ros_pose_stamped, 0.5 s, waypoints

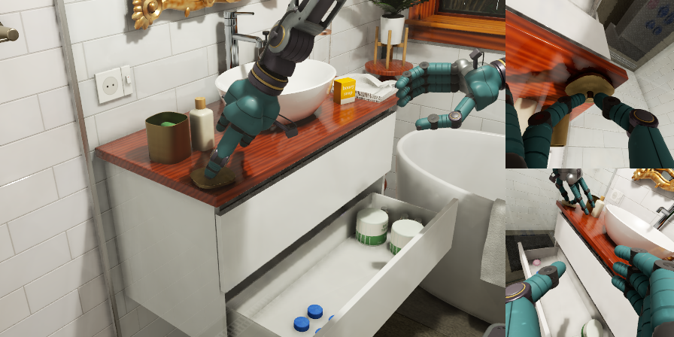R 591 -86 584, 66 68 -32, 74 -55 38, 100, tips 0 -66 232, 37 63 235, 0 63 235, -37 63 235. L 836 466 547, 45 26 -85, -49 87 0, 16, tips 0 23 232, 37 -161 210, 0 -21 234, -37 -162 208. Camera -1 1294 1104, 59 -68 -44, -76 -65 -3
right_pose: {position: {x: 0.5914, y: -0.0856, z: 0.5839}, orientation: {x: -0.669, y: -0.461, z: -0.572, w: 0.112}}
right_gripper: {position: 0.1004}
right_thumb: {thumb_x: 0.0000, thumb_y: -0.0662, thumb_z: 0.2318}
right_index: {index_x: 0.0368, index_y: 0.0626, index_z: 0.2347}
right_middle: {middle_x: 0.0000, middle_y: 0.0626, middle_z: 0.2345}
right_ring: {ring_x: -0.0368, ring_y: 0.0626, ring_z: 0.2346}
left_pose: {position: {x: 0.8359, y: 0.4658, z: 0.5470}, orientation: {x: -0.245, y: 0.931, z: 0.071, w: 0.260}}
left_gripper: {position: 0.0161}
left_thumb: {thumb_x: 0.0000, thumb_y: 0.0231, thumb_z: 0.2315}
left_index: {index_x: 0.0368, index_y: -0.1606, index_z: 0.2100}
left_middle: {middle_x: 0.0000, middle_y: -0.0212, middle_z: 0.2345}
left_ring: {ring_x: -0.0368, ring_y: -0.1622, ring_z: 0.2078}

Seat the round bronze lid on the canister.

right_pose: {position: {x: 0.5912, y: -0.0853, z: 0.5843}, orientation: {x: -0.669, y: -0.462, z: -0.571, w: 0.113}}
right_gripper: {position: 0.1000}
right_thumb: {thumb_x: 0.0000, thumb_y: -0.0660, thumb_z: 0.2318}
right_index: {index_x: 0.0369, index_y: 0.0630, index_z: 0.2347}
right_middle: {middle_x: 0.0000, middle_y: 0.0632, middle_z: 0.2345}
right_ring: {ring_x: -0.0369, ring_y: 0.0627, ring_z: 0.2342}
left_pose: {position: {x: 0.8363, y: 0.4658, z: 0.5449}, orientation: {x: -0.246, y: 0.931, z: 0.068, w: 0.260}}
left_gripper: {position: 0.0000}
left_thumb: {thumb_x: 0.0000, thumb_y: 0.0110, thumb_z: 0.2284}
left_index: {index_x: 0.0369, index_y: -0.1544, index_z: 0.2152}
left_middle: {middle_x: 0.0000, middle_y: -0.0037, middle_z: 0.2289}
left_ring: {ring_x: -0.0369, ring_y: -0.1556, ring_z: 0.2135}
